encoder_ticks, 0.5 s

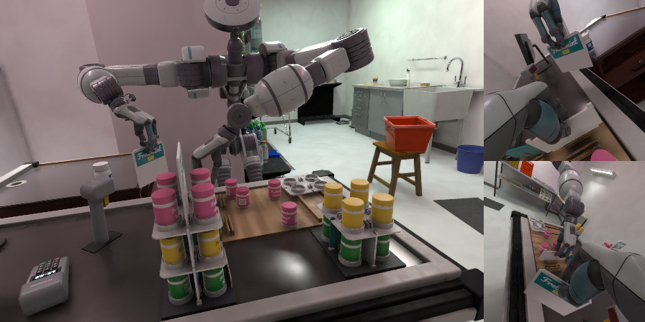R joints 108 112 -90 137 110 -47 -36, 402 -402 224, 5 6 -100, 64 76 8, 0, tips 21 48 153, 30 67 154, 6 67 154. L joints 122 17 -115 112 82 -29 7, 520 -202 110, -1 -1 -100, 0 100 -1, 0, tips 22 -48 153, 30 -67 155, 6 -68 155. Torso joints 453. Camera 1427 -241 469, -93 17 -31, 20 98 -7
3279,3327,1021,3605,3297,1516,1643,0,21,48,153,30,67,154,6,67,154,3434,2246,744,3321,2983,1718,2132,0,22,-48,153,30,-67,155,6,-68,155,453

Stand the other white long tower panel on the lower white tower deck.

3279,3327,1021,3605,3297,1516,1643,0,21,63,148,29,56,150,6,61,151,3453,2363,824,3289,3222,1630,1857,0,22,-59,149,30,-59,152,6,-63,153,453
